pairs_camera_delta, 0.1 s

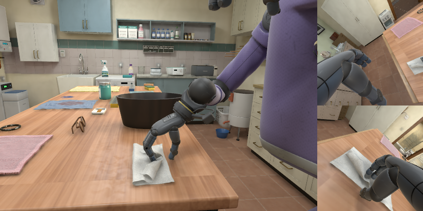R 9 133 531, -7 97 23, -99 -3 -15, 35, tips 17 15 106, 26 66 107, 7 66 107. L 128 -146 279, -1 97 23, 92 -8 39, 83, tips 17 11 104, 26 -92 107, 7 -92 107. Camera 274, 2 -97 -23

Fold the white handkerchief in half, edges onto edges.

R: position x=+19 y=+1 z=+3 rotation rx=+0.4 ry=+0.5 rz=-2.2 grip=+1 thumb thumb_x=+0 thumb_y=+0 thumb_z=+0 index index_x=+0 index_y=+0 index_z=+0 middle middle_x=+0 middle_y=+0 middle_z=+0 | L: position x=+0 y=+0 z=+0 rotation rx=+0.0 ry=+0.0 rz=+0.1
